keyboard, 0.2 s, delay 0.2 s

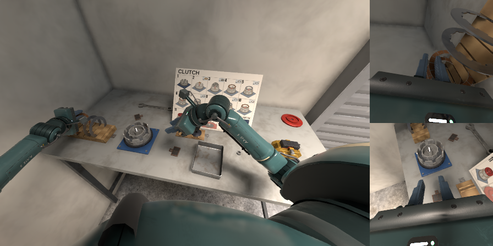R -53 368 360, -71 65 28, 36 -1 93, 33. L -514 420 498, -16 37 91, -6 92 -38, 17. Base. Head -19 44. Camera 534, 0 69 72, 100 0 0

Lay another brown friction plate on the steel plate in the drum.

L> r16 x17
